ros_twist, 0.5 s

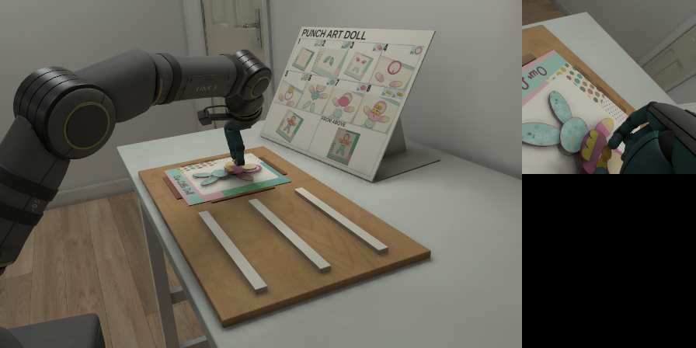R 455 356 822, 0 1 -100, -2 100 1, 13, tips 14 21 90, 14 57 91, 5 37 55. Camera 334 -497 1129, 18 91 -36, 97 -22 -7

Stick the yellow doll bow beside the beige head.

twist: {linear: {x: 0.008, y: 0.027, z: -0.001}, angular: {x: 0.00, y: -0.01, z: 0.16}}
gripper: {position: 0.010}
thumb: {thumb_x: 0.000, thumb_y: 0.000, thumb_z: 0.000}
index: {index_x: 0.000, index_y: 0.000, index_z: 0.000}
middle: {middle_x: 0.000, middle_y: 0.000, middle_z: 0.000}
